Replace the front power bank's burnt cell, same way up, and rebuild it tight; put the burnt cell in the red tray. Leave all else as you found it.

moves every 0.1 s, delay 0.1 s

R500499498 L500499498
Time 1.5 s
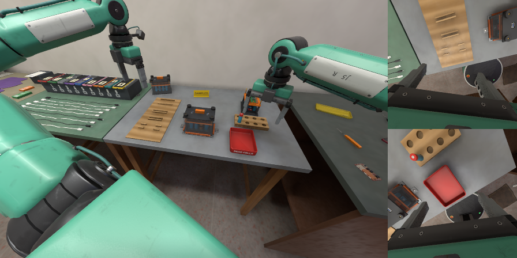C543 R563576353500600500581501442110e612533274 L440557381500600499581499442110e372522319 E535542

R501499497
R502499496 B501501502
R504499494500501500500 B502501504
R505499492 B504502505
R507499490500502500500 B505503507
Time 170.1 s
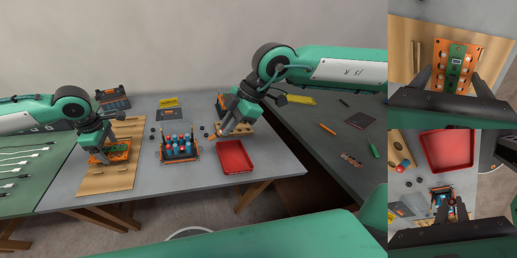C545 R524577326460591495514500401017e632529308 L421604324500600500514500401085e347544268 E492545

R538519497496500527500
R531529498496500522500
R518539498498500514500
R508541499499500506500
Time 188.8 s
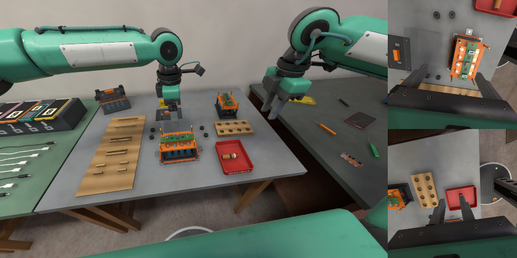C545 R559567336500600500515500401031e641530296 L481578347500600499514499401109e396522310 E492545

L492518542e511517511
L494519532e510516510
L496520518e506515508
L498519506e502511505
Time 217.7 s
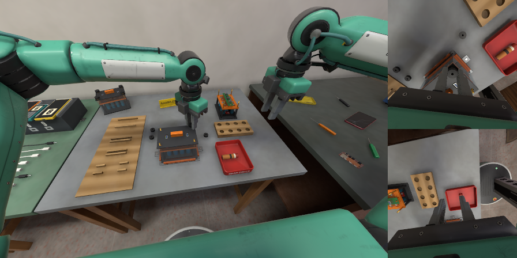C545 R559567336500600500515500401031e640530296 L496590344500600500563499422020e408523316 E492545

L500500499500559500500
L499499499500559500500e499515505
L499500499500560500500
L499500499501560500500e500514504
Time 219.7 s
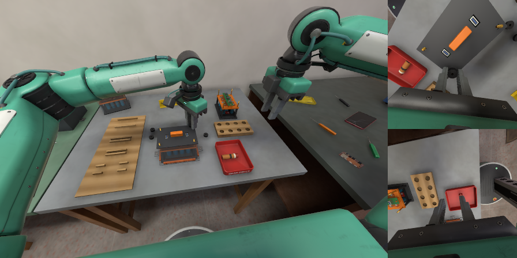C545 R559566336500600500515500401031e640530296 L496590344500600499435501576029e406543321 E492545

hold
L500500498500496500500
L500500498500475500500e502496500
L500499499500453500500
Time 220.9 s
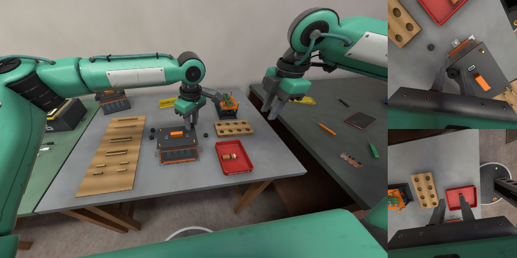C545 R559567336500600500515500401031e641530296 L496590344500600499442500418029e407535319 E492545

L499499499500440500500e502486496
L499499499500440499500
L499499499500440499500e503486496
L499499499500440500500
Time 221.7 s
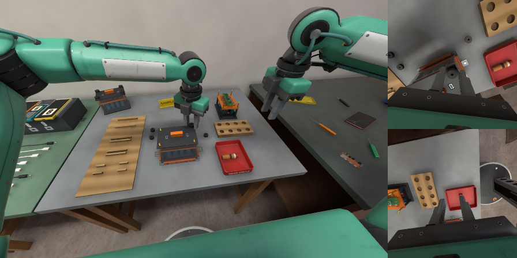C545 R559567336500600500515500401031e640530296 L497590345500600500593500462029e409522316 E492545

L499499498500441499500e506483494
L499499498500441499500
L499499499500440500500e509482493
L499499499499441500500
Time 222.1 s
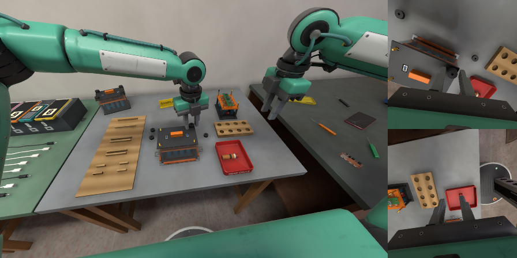C545 R559567336500600500515500401031e641530296 L496590344500600500587500549029e411514312 E492545

L500499499500441499500e511480491
L500499498500445499471
L499498498500465500500
L499499499500487500500
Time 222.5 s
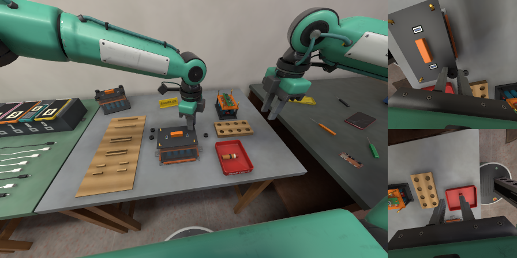C545 R559567336500600500515500401031e640530296 L496590344500600500523500597021e415506308 E492545

hold
L499499499500504500500
L499499499500525500500e496509505
L499499499500548500500
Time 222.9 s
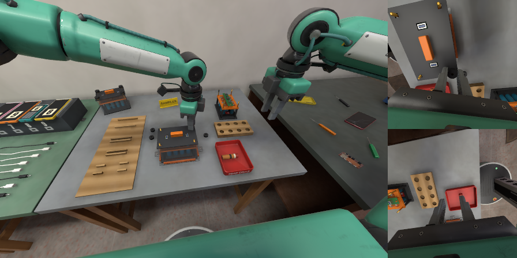C545 R559567336500600500515500401031e640530296 L496590344500600500525500597021e416505308 E492545

L499499499500558500500e490522510
L499499499500559500500
L499499499500560500500e492522510
L499499499500559500500
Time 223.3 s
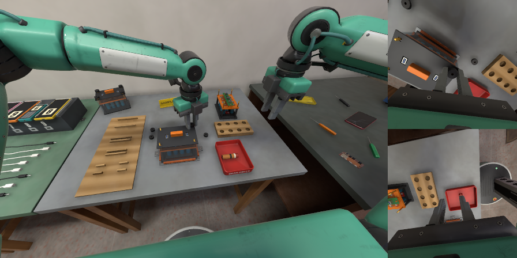C545 R559566336500600500515500401031e640530296 L496590344500600500584500554021e412513312 E492545

L499499499500560500500e495519508
L499499499500560500500
L500499499500560500500e496518507
L500499499500559500500
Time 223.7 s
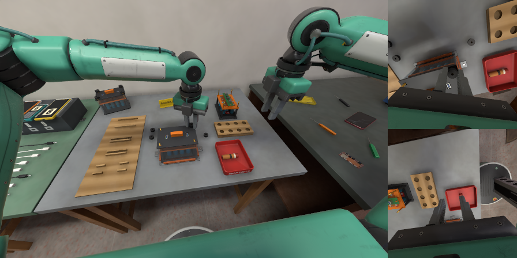C545 R559567336500600500515500401031e641530296 L496590344500600499591500458021e409521315 E492545

L500499499501560500500e498517506
L499499499501560500500
L499499499500560500500e499513504
L499499499500560500500
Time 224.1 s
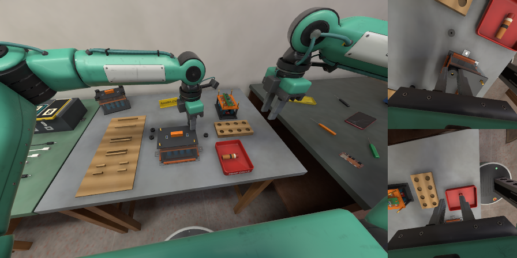C545 R559567336500600500515500401031e641530296 L496590344500600499523499403021e407528317 E492545

L500499499501560500500
L500499499501560500500e500514504
L499499499500559500500
L499499499501560500500e500511503
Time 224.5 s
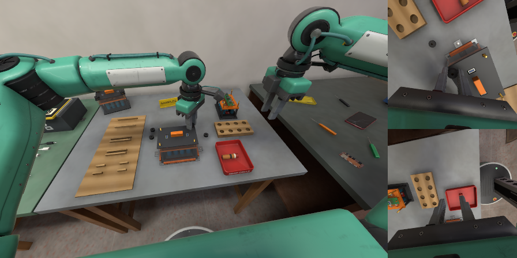C545 R559566336500600500515500401031e641530296 L497590344500600499438499421021e407534319 E492545

L499499499501559500500
L499499498500559500500e500512503
L499499498500559500500
L499499498500560500500e500509502
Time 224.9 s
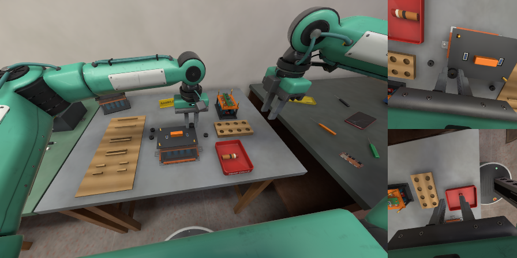C545 R559567336500600500515500401031e640530296 L497590344500600499400500499021e407539320 E492545

L499499498500561500500
L499499499500555500500
L499499499500535500500
hold
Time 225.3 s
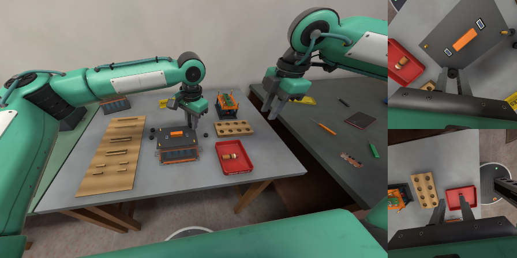C545 R559567336500600500515500401031e640530296 L497590344500600499432500573021e407544321 E492545

L499499499500502500500
hold
L498499499500500500510
L498499499500500500508
hold
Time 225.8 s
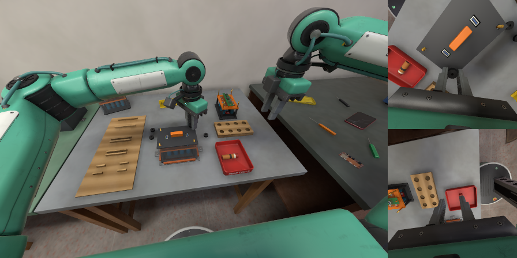C545 R559567336500600500515500401031e640530296 L497590344500600499435500576021e407544321 E492545

hold
L500499498500496500500e500495499
L500499498500475500500
L500499499500453500500
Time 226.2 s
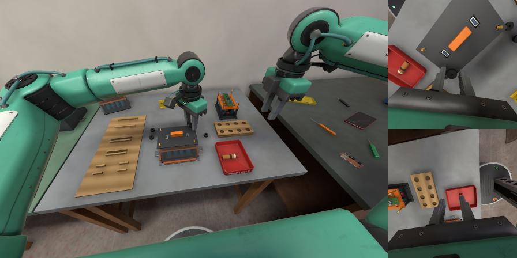C545 R559567336500600500515500401031e641530296 L496590344500600499433501575029e407543321 E492545

L499499499500443500500e501493499
L499499499500440500500
L499498499500440500500e500490498
L499499499500440500500
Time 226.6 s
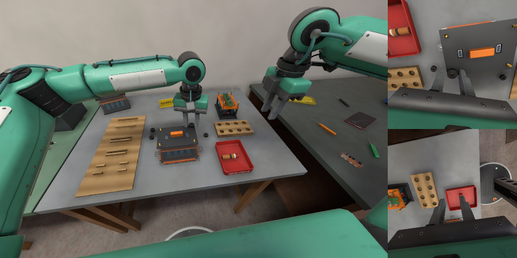C545 R559567336500600500515500401031e641530296 L496590344500600499401500517029e407540320 E492545

L499499499500440500500e499489497
L499499498500440500500
L499499499500440500500e501488497
L500499499500441500500
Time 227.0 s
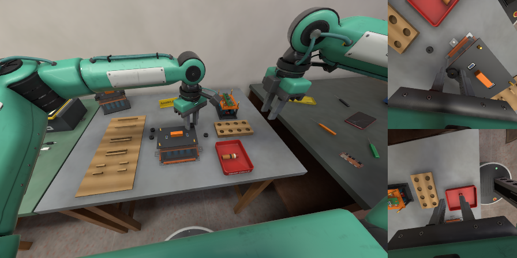C545 R559567336500600500514500401031e641530296 L496590344500600499434499425029e407535319 E492545

L499499499500440500500e502487497
L500499498500440500500
L499499498500440500500e502487496
L499499499500441500500
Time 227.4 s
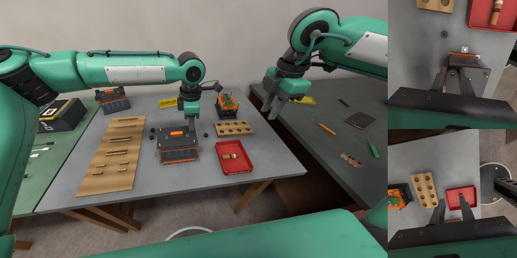C545 R559567336500600500515500401031e641530296 L496590344500600499506499400029e407529318 E492545

L499499499500440499500e503485495
L499499499500441499500
L500499499500440500500e505484495
L500499499500441500500
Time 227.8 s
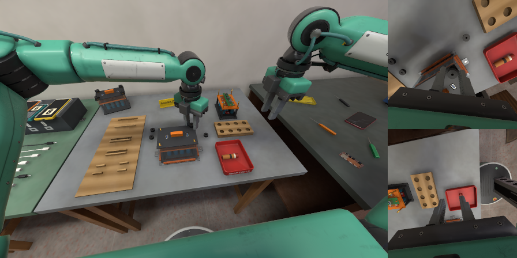C545 R559566336500600500515500401031e641530296 L496590344501600499588499452029e408522316 E492545

L499499499500440500500e506483494
L499499498500440500500
L499499498500440500500e508481492
L499499499500440499500
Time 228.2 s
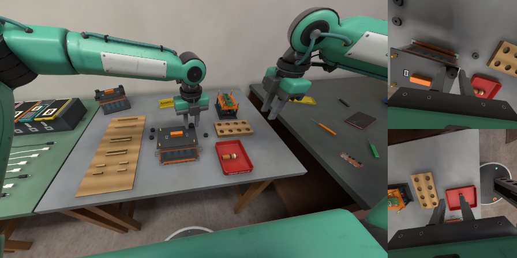C545 R559567336500600500515500401031e641530296 L496590344500600500596500528029e411515313 E492545

L500498499500441499500e510481491
L500499499500445500471
L499499499500465500500
L499499499500487500500
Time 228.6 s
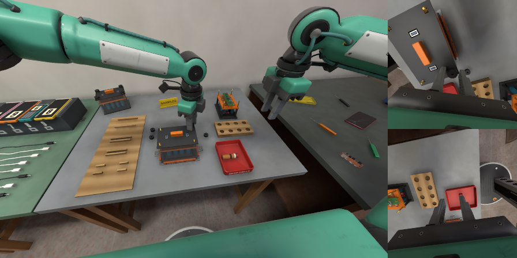C545 R559566336500600500515500401031e640530296 L497590344500600499530501595025e415506309 E492545

hold
L499499499500504500500
L499499499500525500500e496509505
L499499499500548500500
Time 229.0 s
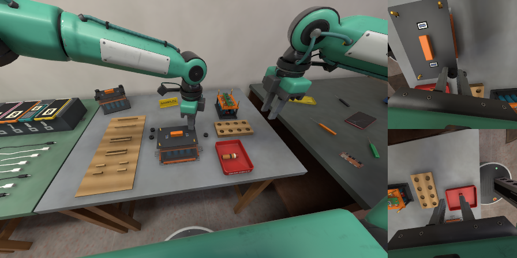C545 R559566336500600500515500401031e640530296 L497590344500600499521501598020e415506309 E492545

L499499499500558500500e490521510
L499499499500559499500
L499499499500559499500e492520509
L499499499501559500500
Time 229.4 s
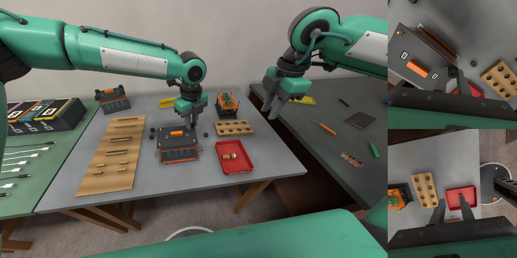C545 R559566336500600500515500401031e640530296 L496590344500600499584500554020e411513312 E492545

L499499500501560500500
L499499500500560500500e495519507
L500499500500560500500
L500499499501559500500e497517506
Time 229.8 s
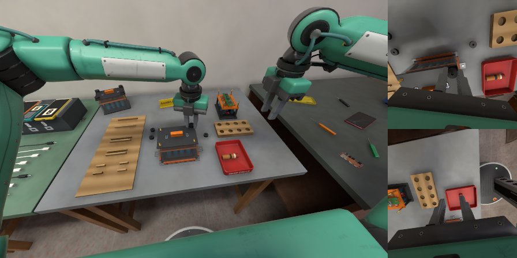C545 R559567336500600500515500401031e641530296 L496590344500600499595500467020e409522315 E492545

L500499499500559499500
L500499499500561500500e498515505
L500499499500560500500
L499499499500560500500e499514504
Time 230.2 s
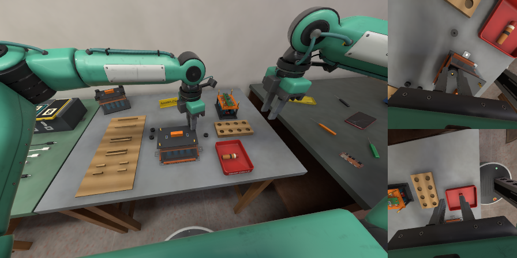C545 R559567336500600500515500401031e641530296 L497590344500600499534499406020e407529318 E492545

L499499499500560500500
L499499499501559500500e500513504
L499499499500559499500
L499499499500560500500e500512503
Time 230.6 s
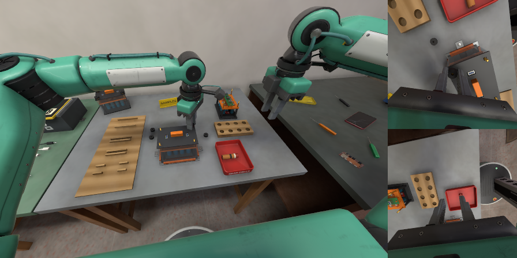C545 R559566336500600500515500401031e641530296 L496590344500600499448499415020e407534319 E492545

L499499499501559500500
L499499499501560500500e499510502
L499499499500560500500
L499499498500559500500
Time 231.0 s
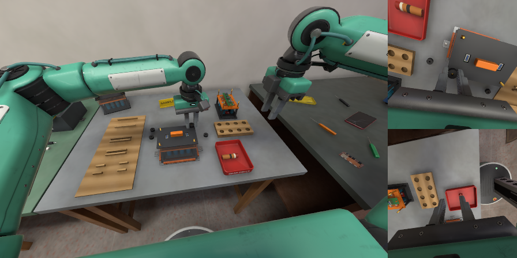C545 R559566336500600500514500401031e640530296 L496590344500600499401500489020e407539320 E492545

L499499499500559500500e500509502
L499499499500556500500
L499499499500535500500
hold
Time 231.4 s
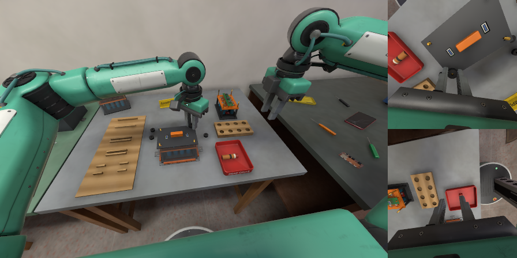C545 R559567336500600500515500401031e640530296 L497591344500600499427500568020e407543321 E492545

hold
hold
L498499499500500500510
hold
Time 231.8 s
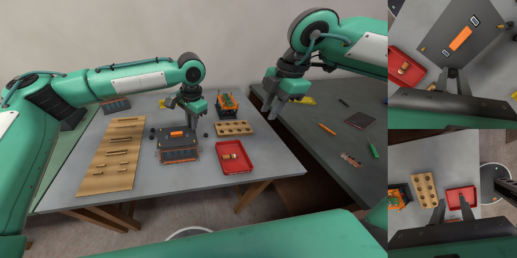C545 R559567336500600500515500401031e640530296 L497591344500600499435500576020e407544321 E492545

hold
L500499498
L500499498500487500500
L500499499500463500500e500494499
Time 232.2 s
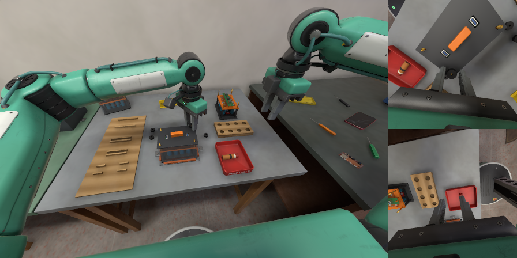C545 R559567336500600500515500401031e641530296 L496591344500600499435500576030e407544321 E492545

L499499499500446500500
L499499499500441500500e500491498
L499499499500441500500
L499499499501441500500e500490498
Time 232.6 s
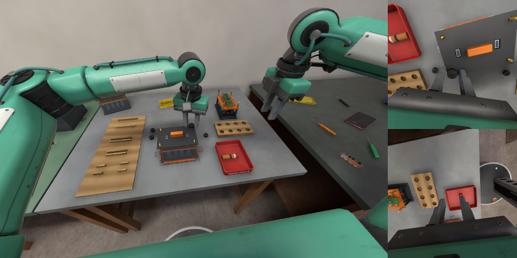C545 R559567336500600500514500401031e641530296 L497591344500600499401500516030e407541321 E492545

L499499498501441500500
L499499498500440499500e500489497
L499499499500439499500
L499499500500440500500e502490498
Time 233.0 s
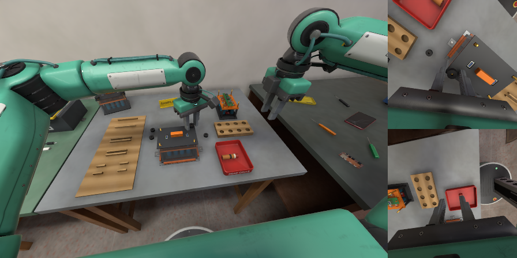C545 R559567336500600500514500401031e641530296 L496591344500600499425500433030e406536320 E492545

L500499499499441500500e503488498
L500499498500440500500
L499499498500440500500e502487496
L499499499500441499500
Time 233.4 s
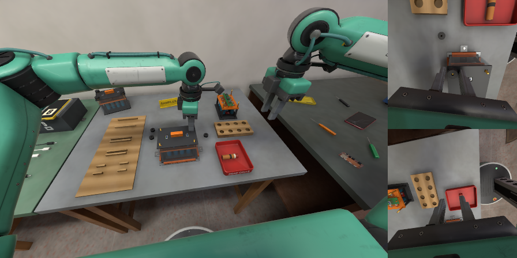C545 R559567336500600500515500401031e641530296 L497591344500600500506500400030e407531318 E492545

L499498500500441499500e503486496
L499499499500440500500
L499499498500440500500e505486496
L500499498500441499500e505485495
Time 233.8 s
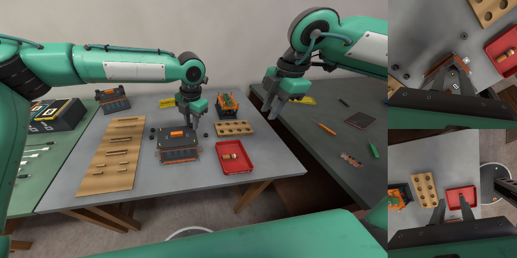C545 R559567336500600500515500401031e641530296 L496591345500600500582500443030e408524316 E492545

L500499499500440499500
L499499499500441500500e507483494
L499499499500441500500
L499499499500440499500e508481492
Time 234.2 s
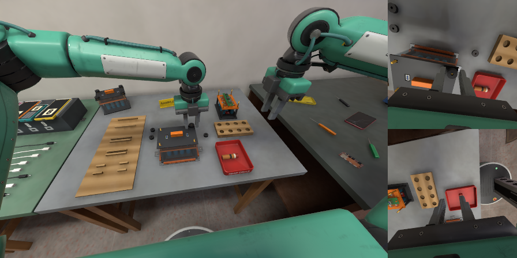C545 R559567336500600500515500401031e641530296 L497590344500600500596500528030e410517314 E492545

L499499498500440499500
L499499498500441500500e511481492
L500499499500454500470
L500499500500477500500
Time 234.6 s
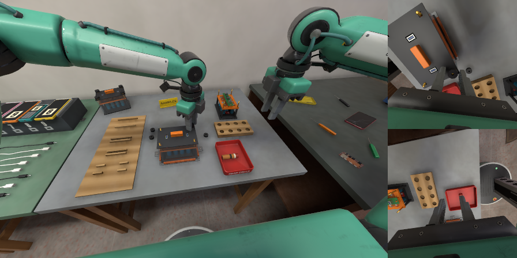C545 R559567336500600500515500401031e641530296 L496591344500600500538500592030e414508310 E492545

L499499499
hold
hold
hold
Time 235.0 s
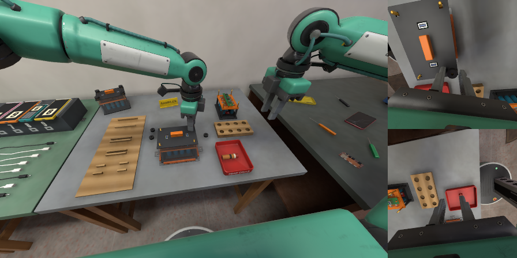C545 R559567336500600500515500401031e640530296 L496591345500600499519501598030e415506309 E492545

hold
hold
L499499499500513500500
L499499499500537500500e493514507
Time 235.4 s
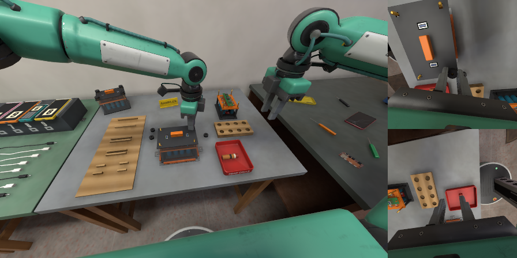C545 R559567336500600500515500401031e641530296 L496590344500600500521501598020e415506309 E492545

L499499499500554499500
L499499499500559500500e491521509
L499499499500559500500
L499499499500559500500e493520508
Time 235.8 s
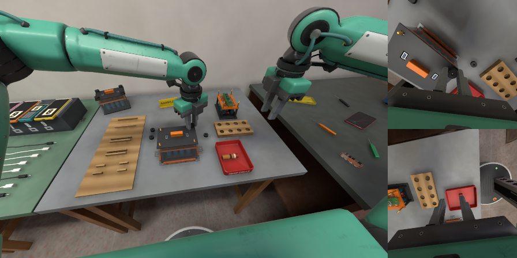C545 R559566336500600500515500401031e641530296 L496590344500600500584500554020e412513312 E492545

L499499499500560500500
L499499499500560500500e495518507
L499499499500560500500
L499499499500559500500e497517506
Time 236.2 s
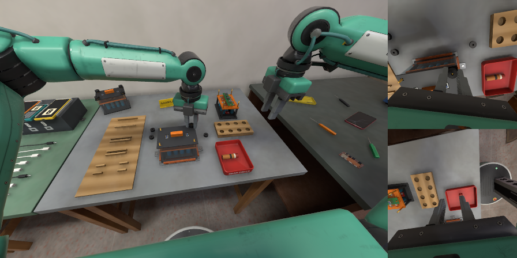C545 R559566336500600500515500401031e640530296 L496590344500600500594500467020e409521315 E492545

L499499499500559500500
L500499499500560500500e498515505
L500499499500560500500
L499499499500560500500e500515505
